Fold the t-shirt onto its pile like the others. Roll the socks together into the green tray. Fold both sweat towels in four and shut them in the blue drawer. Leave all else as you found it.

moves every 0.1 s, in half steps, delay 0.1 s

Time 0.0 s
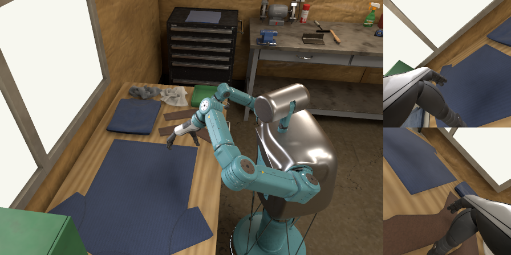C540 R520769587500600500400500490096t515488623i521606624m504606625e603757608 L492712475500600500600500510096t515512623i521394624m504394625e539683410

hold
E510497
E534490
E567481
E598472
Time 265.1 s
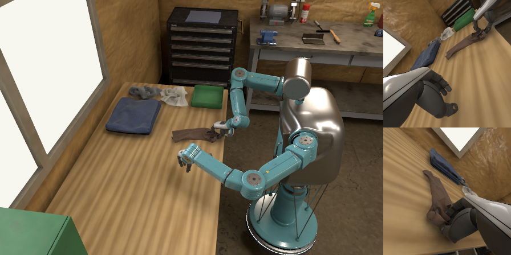C540 R538786571488599510424484563009t516540622i521562624m504566624e568714617 L493770496500600500544500410031t515476624i521430625m504430625e559727434

R502504499t503522490i500483494m501490497
R502504499t503522489
Rt504527485i499480491m501489496
Rt504527486
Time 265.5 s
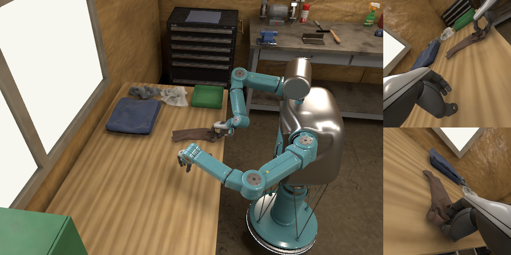C540 R538786571488599510424484563006t516541622i522561624m505563624e568714617 L493770496500600500544500410031t515476624i521430625m504430625e559727434

Rt504528485i497479491m500489496
Rt504529485i496479491m500489496
Rt504529484i497478490m500489496
Rt505529484i500477490m500489496
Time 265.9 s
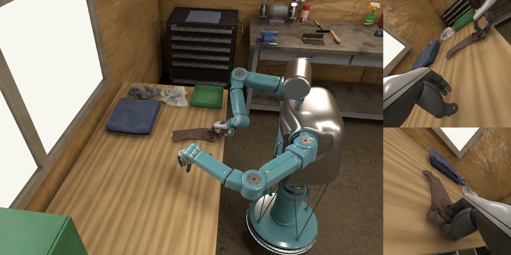C540 R538786571488599510424484563005t515542622i520561624m504562623e568714617 L493770496500600500544500410031t515476624i521430625m504430625e559727433

hold
hold
Rt506530484m501489496
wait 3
R500500500497500497500i502476490
R498498501494498496500m500488496
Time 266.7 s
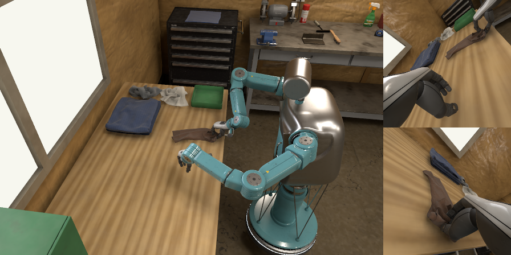C540 R538786571488599510424484563005t514541622i518561624m504561624e568714617 L493770496500600500544500410031t515476624i521430625m504430625e559727434

R497494503490498491500
R496488506488496485500t506531483
R494484506485494480500t506532482i501476489
R491482505484494478500m501489495
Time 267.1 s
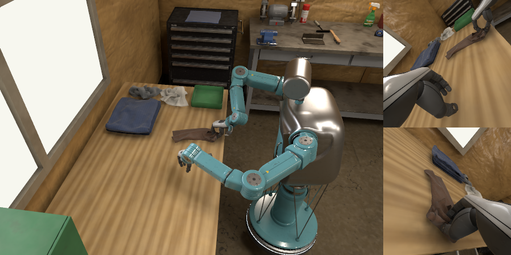C540 R537784572494600504422493563004t514541622i518560624m504560624e570712621 L493770496500600500544500410031t515476624i521430625m504430625e559727433

R489482506482494479500
R489484506482494479500t504533482m501488495
R488486508482494479500i495478490
R488488508483494476500
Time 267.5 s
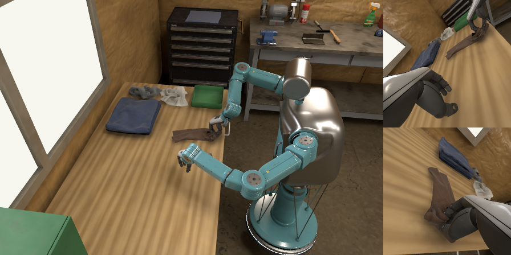C540 R536781572510599492420513559004t517540623i525558624m505559624e573711629 L493770496500600500544500410031t515476624i521430625m504430625e559727433

R486490509483492476500t503535481i495478490
R486492507484492478500
R486492509484494478500e505502509
R486494509483494476500i498477489m500489495
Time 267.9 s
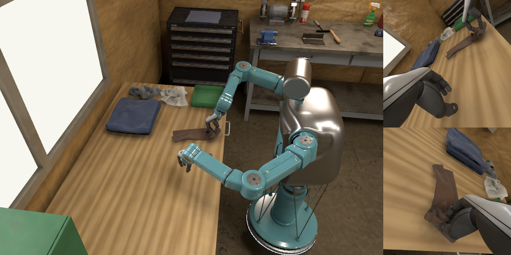C540 R534778574527594481421533552004t516539623i522558624m505558624e575712633 L493770496500600500544500410031t515476624i521430625m504430625e559727433

R486498507483492476500
R486502509486492477500t505536480
R486502507486492477500
R486504507488490477500
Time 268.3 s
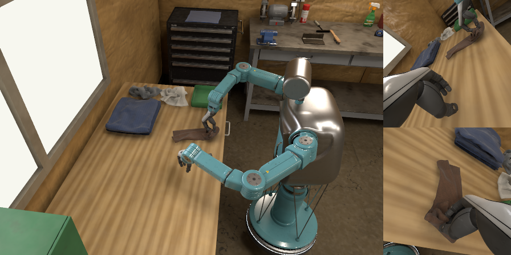C540 R532777575544586473426552543004t516538624i521557624m505557624e576714634 L493770496500600500544500410031t515476624i521430625m504430625e559727434

R484506508488490477500
R484506510488490477500
R484508510488490477500t504537480
R484510508490492476500
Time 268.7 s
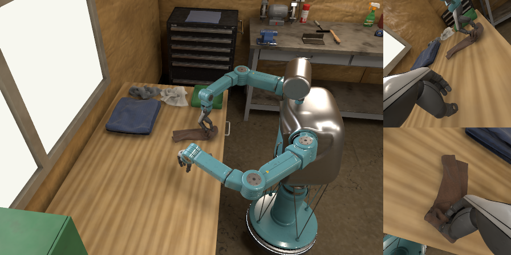C540 R529778577560574469434567533004t516538624i521557624m505557624e573718630 L493770496500600500544500410031t515476624i521430625m504430625e559727434

R486514507490492478500
R487518506491494480500i498478489m500490495
R489516506493496486500t504538479
R492510503496496493500
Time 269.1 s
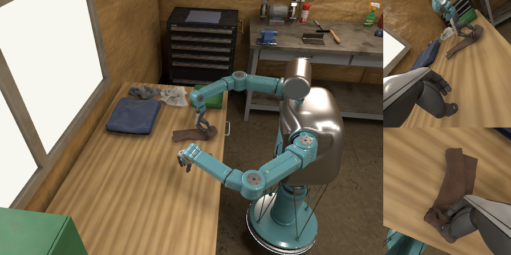C540 R526780578573561468445580524004t516538624i522556624m505557623e570723622 L493770496500600500544500410031t515476624i521430625m504430625e559727434

R498504501499498496500m500490496
hold
hold
hold
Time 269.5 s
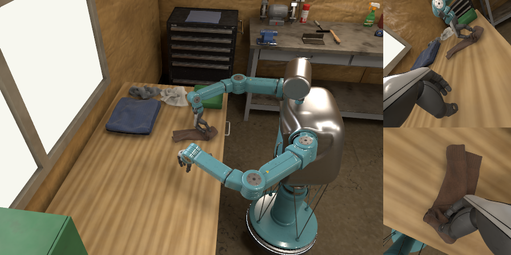C540 R526781578576557468448582522004t517538624i522556624m505556624e569724618 L493770496500600500544500410031t515476624i521430625m504430625e559727434

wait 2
R498500501
R498500501501500502500t502530486i497483493m500492497
Rt500512496i498495499m499499500
R498500501501500502500t499498500i500503501m499503502
R498500501501500504500t499497500i502504501m499504501
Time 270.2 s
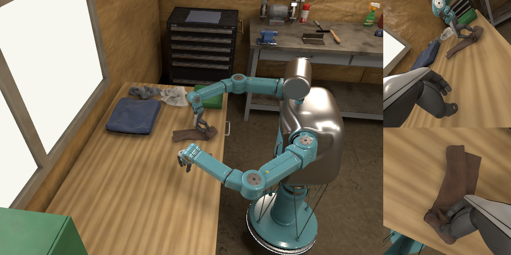C540 R526781579575558468447582522004t516537624i519556624m505556624e569724618 L493770496500600500544500410031t515476624i521430625m504430625e559727434

R498498501t499494500i501506501m500506501
R500498500501500504500t499496500i501503501m500503501
R498500501t500494500i500505500m500505500
R499500503501500502500t500498500i500501500m500502500
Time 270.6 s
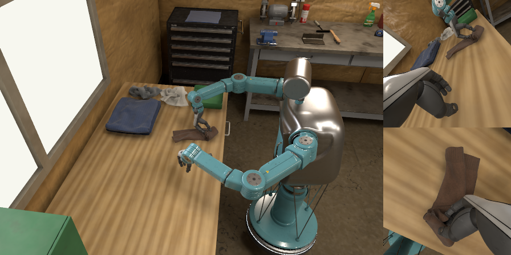C540 R525781579574560469445580523015t515532624i521562626m504562626e569724619 L493770496500600500544500410031t515476624i521430625m504430625e559727434

R498500501503500501500t500496500i499504500m500504500
R498498501503500503500t500499500i500501500m500502500
Rt500497500i500503500m500503500
hold
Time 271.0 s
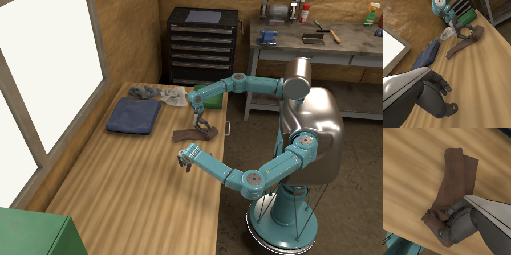C540 R525781579573561469444579524022t515528624i521565626m504565625e569723620 L493770496500600500544500410031t515476624i521430625m504430625e559727434

hold
hold
Rm500501500
hold
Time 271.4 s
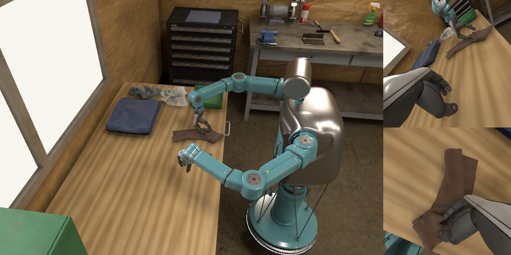C540 R525781579573562470443579524026t515526624i521567626m504567625e569723620 L493770496500600500544500410031t515476624i521430625m504430625e559727434

hold
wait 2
R500500500501500504500m500501500
R498500501503500508500
R496498501505500513500
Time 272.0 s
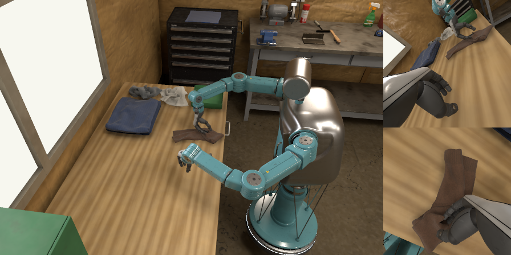C540 R525781579571563470442578525026t515526624i521567626m504567625e569723620 L493770496500600500544500410031t515476624i521430625m504430625e559727434

R492498503506500519500e510480524
R493496504511500526500
R493498504514500527500
R493498504512500530500
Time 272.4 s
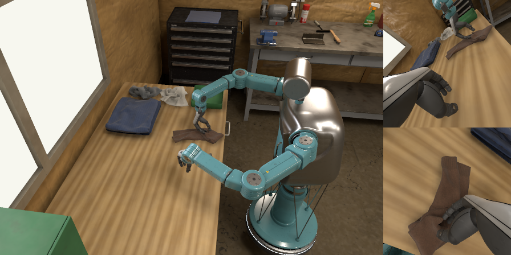C540 R523781580561575474431566529026t515526624i521567626m504568625e571720625 L493770496500600500544500410031t515476624i521430625m504430625e559727434

R492498503512500530500
R494496502512500530500
R496498501512500530500m500499500
R496498501512500530500
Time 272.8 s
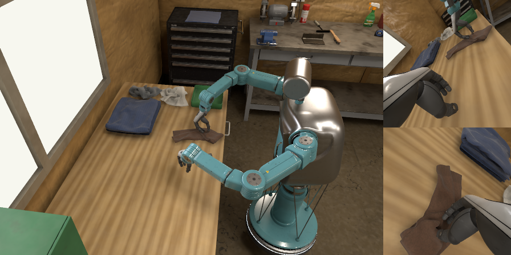C540 R521781581543588482419547534026t515526624i521567626m504568625e573716630 L493770496500600500544500410031t515476624i521430625m504430625e559727434

R498500501512500530500
R498500501512500530500
R496502501512498530500e508484510
R498502501512496530500
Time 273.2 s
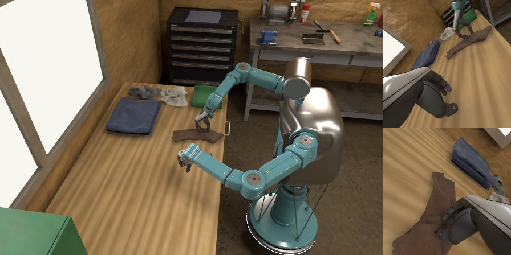C540 R519781581523597490411525537026t515526624i521567626m504567625e575714633 L493770496500600500544500410031t515476624i521430625m504430625e559727434

R498502501512496528500
R500504500509498526500
R500504500508498523500
R500504500508498516500
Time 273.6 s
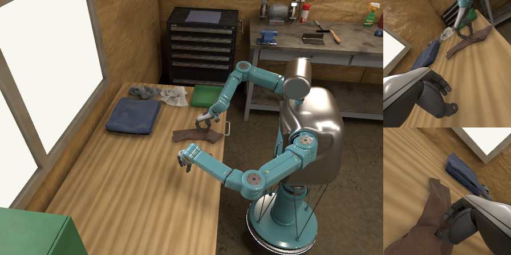C540 R518782581503600498407503536026t515526624i521567626m504567625e576713635 L493770496500600500544500410031t515476624i521430625m504430625e559727434

R500500500505500509500
R500500500501500504500
hold
hold
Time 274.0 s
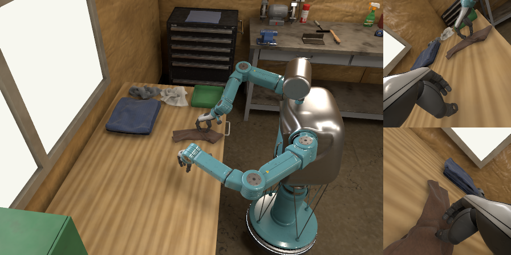C540 R518782582497600501407496536026t515526624i521567626m504567625e576713635 L493770496500600500544500410031t515476624i521430625m504430625e559727434

hold
R502496499
R502490499503500501500
R506480498503500503500
R509474497502500506500
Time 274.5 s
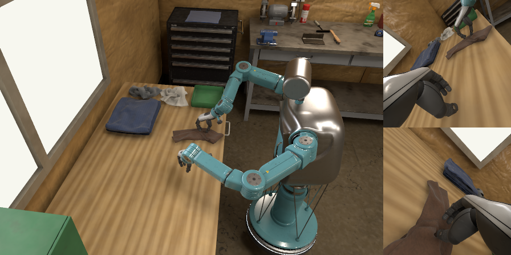C540 R518781582496600502407496535026t515526624i521567626m504567625e576713635 L493770496500600500544500410031t515476624i521430625m504430625e559727434

R511472496502500506500
R513476495502500506500t500499500i500501500m500501500
R515484495504500507500
R515490495504500507500t500498500i500502500m500502500
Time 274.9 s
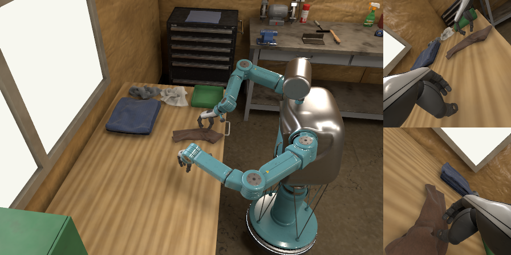C540 R521775581492600503407491535027t515526624i521568626m504567625e577710635 L493770496500600500544500410031t515476624i521430625m504430625e559727434

R516494492502500506500m500502500e498490494
R516496492502500506500t501498500i500502500m500502500
R516496492502500506500t501496500i500504500m500504500
R518496492502500506500t500498500i500502500m500502500
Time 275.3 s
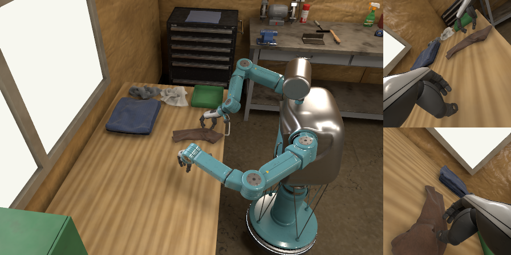C540 R524774579487599505407486535031t515524624i521570626m504570625e577709635 L493770496500600500544500410031t515476624i521430625m504430625e559727434

R521498493502500506500t500494500i500506500m500506500
R518498492502500506500t500498500i500501500m500502500
R516500492502502506500t500494500i500506500m500506500
R516500492503500503500t500499500i500501500m500501500
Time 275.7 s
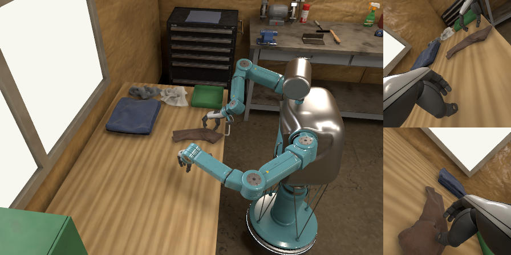C540 R528773578482598506408481535040t515519624i521574626m504574625e576709634 L493770496500600500544500410031t515476624i521430625m504430625e559727433

R511500496503500501500t500494500i500506500m500505500
R508500497501500502500
hold
hold
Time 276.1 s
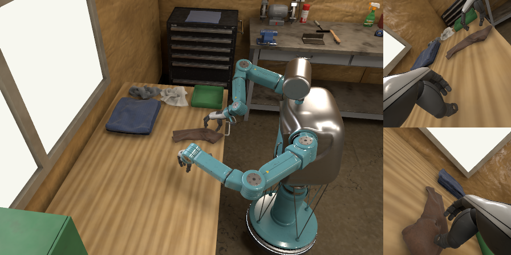C540 R530773577481598508409479535051t515514625i521580626m504579625e576709633 L493770496500600500544500410031t515476624i521430625m504430625e559727433

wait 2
R502500499
R504500499 B502500500
R509500497 B505500500
R512500498 B507500500
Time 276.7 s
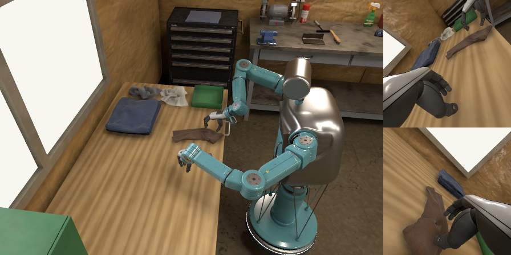C540 R530773577480598508409479535052t515513624i521580626m504580625e575709633 L492770497500600500544500410031t515476624i521430625m504430625e559727434

R518500498 B509500500
R522500497 B511500500
R524500496e499494496 B512500500
R526502495 B513500500
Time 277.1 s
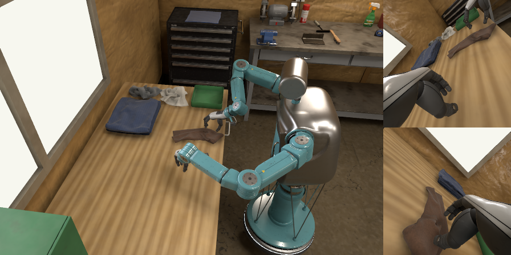C540 R530773577480598507409479535052t515513624i521580626m504580625e572709634 L488770497500600500544500410031t515476624i521430625m504430625e555727434

R530500496 B515500500
R532500495 B516500500
R530500496 B516500500
R530500494 B515500499
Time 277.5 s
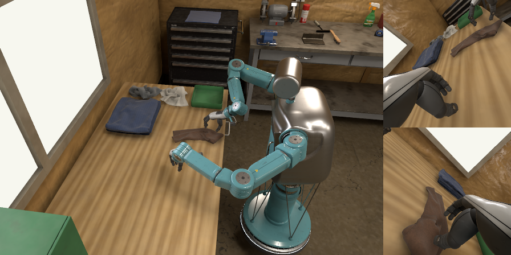C540 R530773577480598507409479535052t515513624i521580626m504580625e565709634 L482770498500600500544500410031t515476624i521430625m504430625e549727435

R530500494 B514500499
R530500496 B514500500
R526500495e496496489 B513500500
R521502495 B511500500
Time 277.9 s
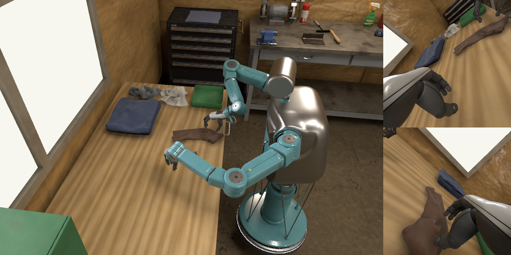C540 R530773577480598507409479535052t515513624i521580626m504580625e558710634 L475770499500600500544500410031t515476624i521430625m504430625e543727436

R520500497 B509500500
R516500499 B508500500
R510500499 B506500500
R506500498
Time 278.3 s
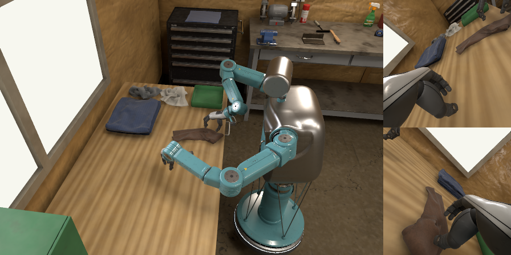C540 R530773577480598507409479535052t515513624i521580626m504580625e553709633 L472770500500600500544500410031t515476624i521430625m504430625e538727437

R504500499
hold
hold
hold
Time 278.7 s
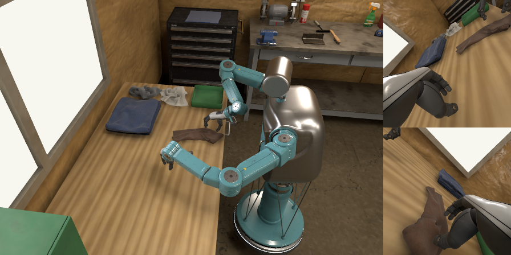C540 R530773577480598508409479535052t515513624i521580626m504580625e552710633 L471770500500600500544500410031t515476624i521430625m504430625e538727437

R502502499500502500500
R505504496499508498500t500501500i500499500e492490484
R510508492499514498500e486482471
R513510489499520498500m500499500e482482460
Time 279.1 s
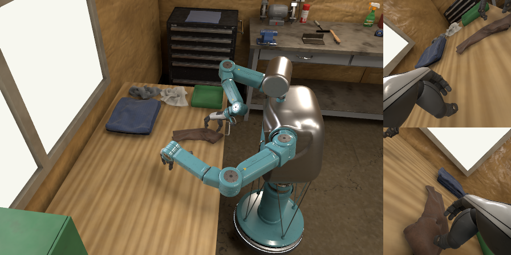C540 R531774577482598508410480539052t515514624i521580626m504580625e552709632 L471770500500600500544500410031t515476624i521430625m504430625e538727437

R517512488499524496500e482486453
R519516487499528496500e481492450
R517514488497528497500e485504457
R516512490497524497500e489514468
